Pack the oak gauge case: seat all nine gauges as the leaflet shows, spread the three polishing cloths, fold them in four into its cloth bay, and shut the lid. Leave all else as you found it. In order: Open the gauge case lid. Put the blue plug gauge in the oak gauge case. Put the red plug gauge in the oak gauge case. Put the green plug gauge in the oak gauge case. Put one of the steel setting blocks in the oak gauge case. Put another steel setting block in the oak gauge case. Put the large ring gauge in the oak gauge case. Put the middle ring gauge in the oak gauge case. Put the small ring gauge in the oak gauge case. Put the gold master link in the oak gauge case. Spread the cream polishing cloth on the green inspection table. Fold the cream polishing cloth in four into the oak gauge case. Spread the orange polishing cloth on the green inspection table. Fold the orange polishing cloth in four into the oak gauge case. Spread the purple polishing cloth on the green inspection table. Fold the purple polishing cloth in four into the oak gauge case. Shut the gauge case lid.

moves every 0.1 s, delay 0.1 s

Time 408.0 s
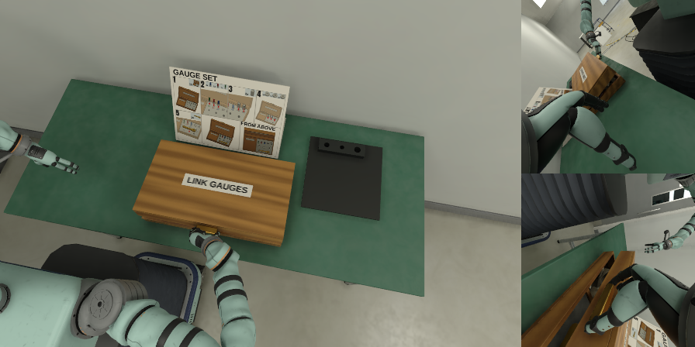C569 R453749292510584554402499521045t512499605i512575606m505538552e485667209 L334730342500600500402500520081t513511603i518412605m503410605e269639313

R499508497e504498512
R499506498499500499500
R499505498499500499500
R499504498
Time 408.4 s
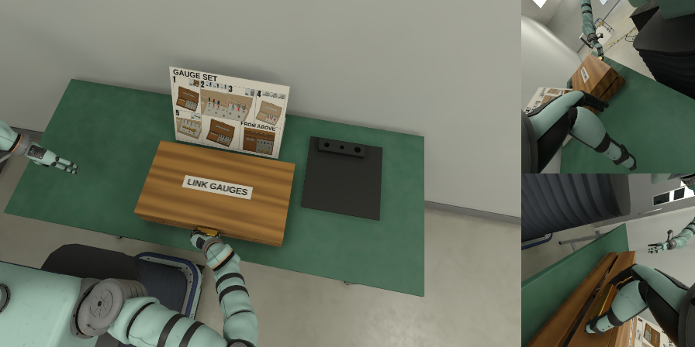C569 R453753291510584553402499520045t512499605i512575606m505538552e486667213 L334730342500600500402500520081t513511603i518412605m503410605e269639313

R499503499
R499502499499500499500
R499501499e502496509
R499501499
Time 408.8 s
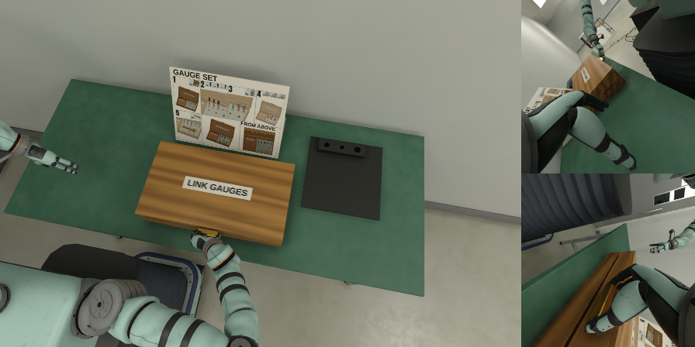C569 R453755291510585552402499520045t511499605i512575606m505538552e487667214 L334730341500600500402500520081t513511603i518412605m503410605e269639313

hold
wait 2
R499499499
R499500499
R499501499
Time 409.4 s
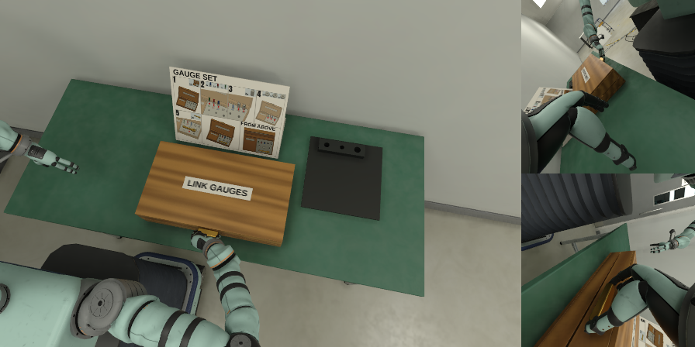C569 R453755291510585552402499520045t512499605i512575606m505538552e488667216 L334730342500600500402500520081t513511603i518412605m503410605e269639313

hold
R499500500
R499500499e501497509
R499500499e501497509
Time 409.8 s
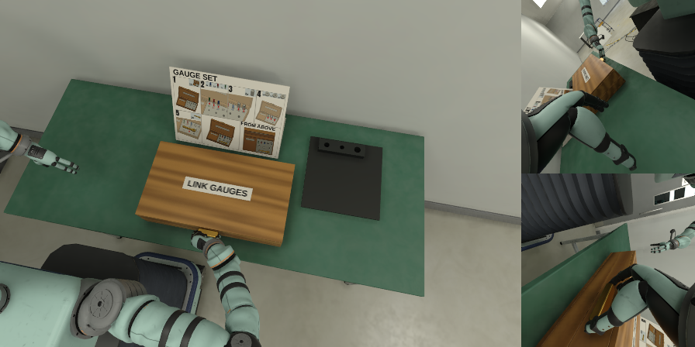C569 R453756291510585552402499520045t512499605i512575606m505538552e488667216 L334730341500600500402500520081t513511603i518412605m503410605e269639313

Re501499505
hold
hold
R499500500t499527500i504472497
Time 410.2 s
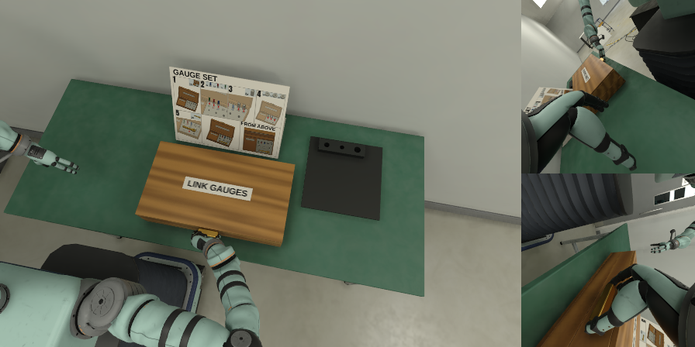C569 R453756291510585552402499520045t511499605i511575605m505538552e488666217 L334730341500600500402500520081t513511603i518412605m503410605e269639313

Rt499509501i501490500
R499499500t500499500i500501500
Ri499501500
Rt499499500i499502500
R499498499t500499500i500502500
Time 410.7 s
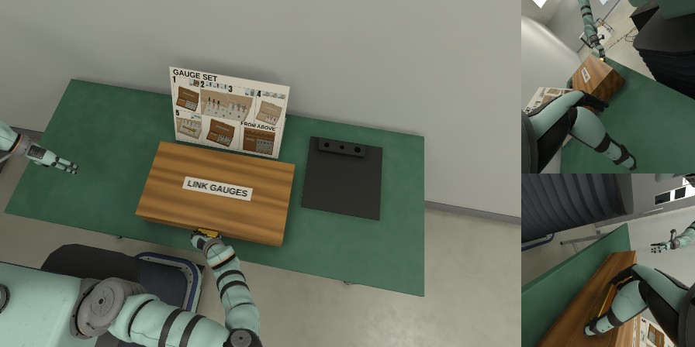C569 R453756291510585552402500520049t512496605i512577605m505538552e488666218 L334730342500600500402500520081t513511603i518412605m503410605e269639313

R499496498t500496499i500506500m500500502
R499494496t501494499i501510499m500499505
R498491494
R497488492i501505499m500500505
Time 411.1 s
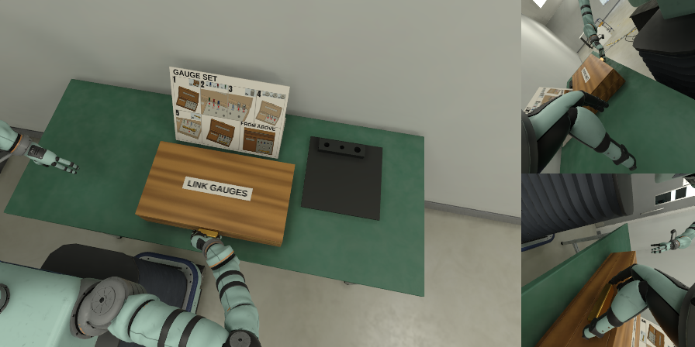C569 R453755291511585552402500520056t512492604i511584605m505537554e487665217 L334730342500600500402500520081t513511603i518412605m503410605e269639313

R498485489m500500505
R500482488
R504478487m500500503
R509475486m500500502
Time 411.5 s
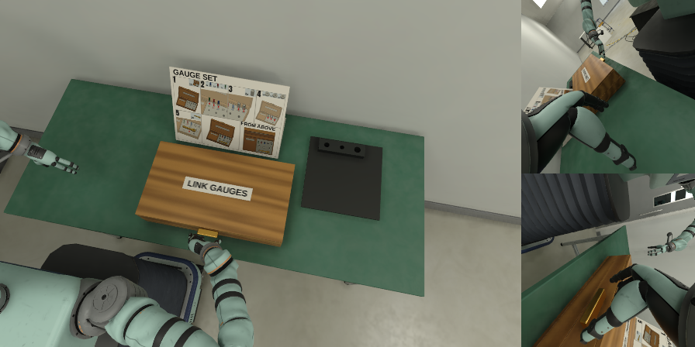C569 R452749287511585552402500520061t512489603i512589604m505537561e483662209 L334730342500600500402500520081t513511603i518412605m503410605e269639313

R516472486
R522471485
R527472486
R530474487
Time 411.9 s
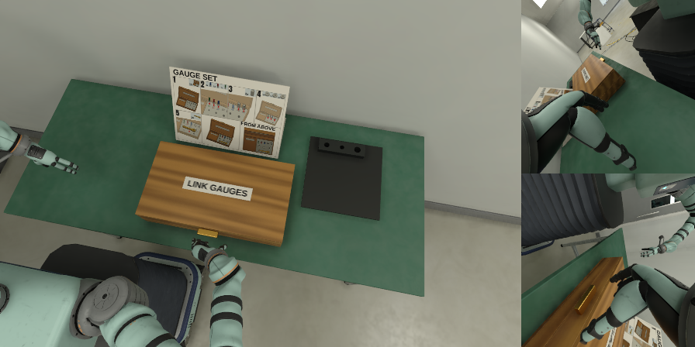C569 R459738280511585552402500520061t512489603i512589604m505537562e474658196 L334730341500600500402500520081t513511603i518412605m503410605e269639313

R530478488
R528481489
R522484491
R516488494
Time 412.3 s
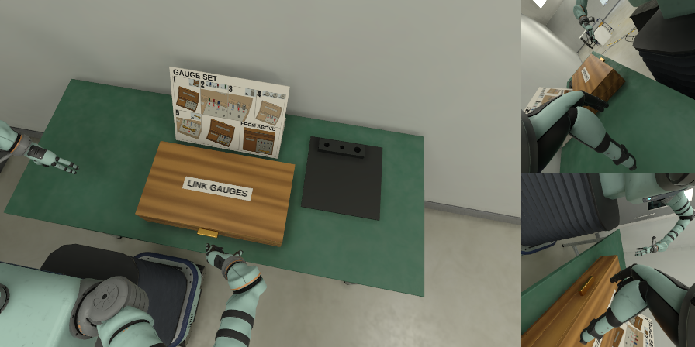C569 R472728275511585552402500520061t512489603i512589604m505537562e468656190 L334730342500600500402500520081t513511603i518412605m503410605e269639313

R510492496500500500500
R505496498
R502498499
R500498499
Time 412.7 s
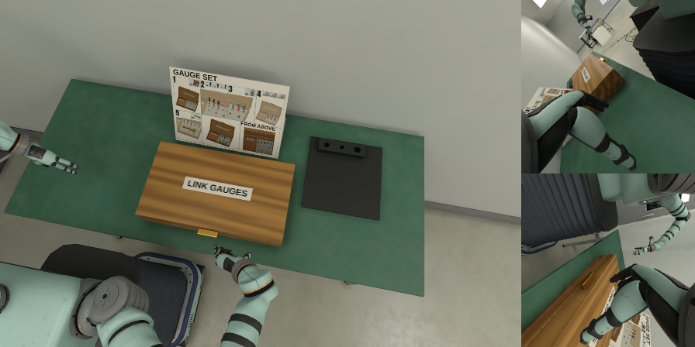C569 R477725273510585551402500520061t512489603i512589604m505537562e467656190 L334730342500600500402500520081t513511603i518412605m503410605e269639313

hold
hold
hold
hold
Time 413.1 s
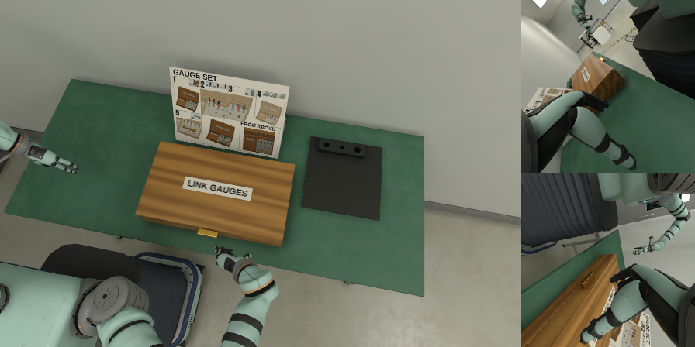C569 R478725273511585551402500520061t512489603i512589604m505537562e467656190 L334730342500600500402500520081t513511603i518412605m503410605e269639313

hold
hold
hold
hold
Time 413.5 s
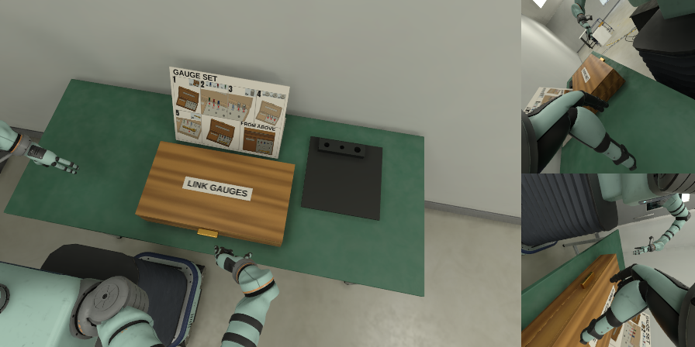C569 R478725273511585551402500520061t512489603i512589604m505537562e467656190 L334730342500600500402500520081t513511603i518412605m503410605e269639313

hold
hold
hold
hold
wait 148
done
